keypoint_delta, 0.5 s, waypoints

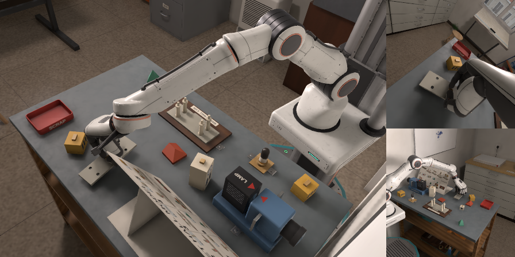R -218 820 615, 5 100 -4, -77 6 64, 0, tips 25 50 155, 26 80 157, 9 62 99, -14 57 89, -30 57 80. Camera 849, 4 73 68, 100 -6 0

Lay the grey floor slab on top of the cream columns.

R538437587505500513497500496t501509497i501493497m500501492r500502493l499502494
